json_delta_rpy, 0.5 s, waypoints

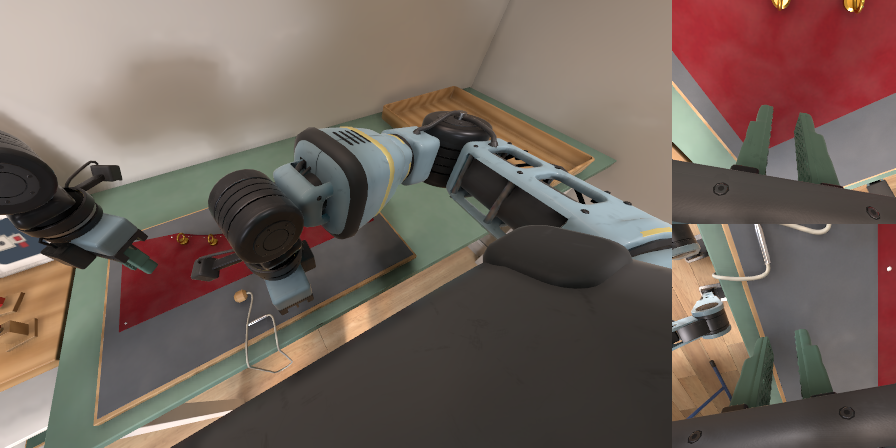R 364 -32 67, -1 -2 -100, 100 -1 -1, 21. L 521 185 94, 1 0 -100, -66 -75 -1, 21. Base. Camera 208 -34 448, 53 -28 -80, -46 -89 0

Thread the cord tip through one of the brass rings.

{"right": {"position": {"x": 0.6, "y": 59.9, "z": -5.3}, "rotation": {"roll": 0.6, "pitch": 0.2, "yaw": 0.0}}, "left": {"position": {"x": -1.8, "y": 14.1, "z": 0.7}, "rotation": {"roll": -0.2, "pitch": 0.0, "yaw": -3.3}}, "base": {"forward": -0.6, "left": 0.6, "turn_left": 0.0}}
